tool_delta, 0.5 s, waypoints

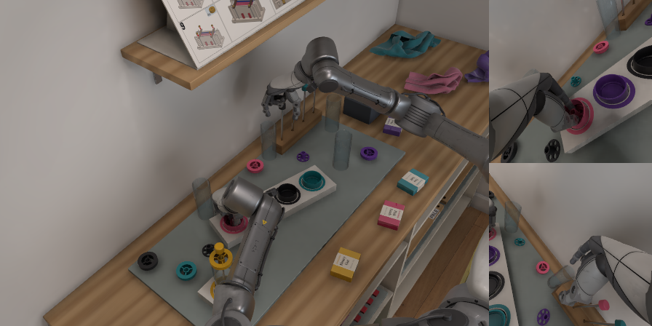R 55 869 1102, 0 100 0, -94 0 33, 43, tips 12 10 134, 17 91 135, 7 47 80, -11 43 71. L -97 1029 847, 0 100 0, 50 0 -87, 4, tips 16 -35 134, 17 -62 136, 7 -49 68, -11 -47 60. Base. Camera 1084, -4 69 72, 100 6 0

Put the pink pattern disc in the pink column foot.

R500500500500500500499t500500500i500500500m500500500r500500500 L499500485500500500507t499505500i499496500m500501500r500500500 B500500500
